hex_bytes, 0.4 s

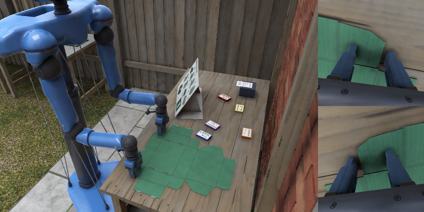R -167 1042 898, 3 100 6, 40 -7 91, 50. L -25 1042 1224, -2 100 -6, 39 7 92, 50. Base. Camera 1057, -2 57 82, 100 4 0

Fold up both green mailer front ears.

7FF7FA82380080080076F7FD80482980D81381976A800800800
